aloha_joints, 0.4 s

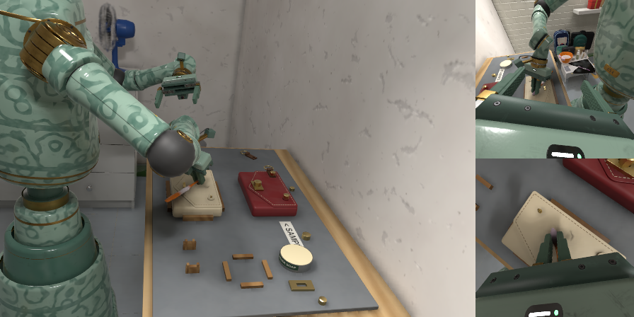R joints 62 44 -90 117 -163 68 26, 435 -104 830, 38 31 -87, 63 -77 0, 11. L joints 40 31 -34 105 -98 96 -106, 385 42 1030, -34 -89 -31, -87 42 -26, 110. Torso joints 337. Base. Camera 103 -1114 1396, 37 83 -41, 93 -35 12
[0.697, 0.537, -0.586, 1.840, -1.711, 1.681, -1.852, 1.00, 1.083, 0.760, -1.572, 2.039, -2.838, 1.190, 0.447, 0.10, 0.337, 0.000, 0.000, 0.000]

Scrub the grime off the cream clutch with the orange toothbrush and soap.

[0.698, 0.536, -0.587, 1.839, -1.712, 1.681, -1.851, 1.00, 1.063, 0.804, -1.575, 2.078, -2.853, 1.181, 0.452, 0.00, 0.337, 0.000, 0.000, 0.000]
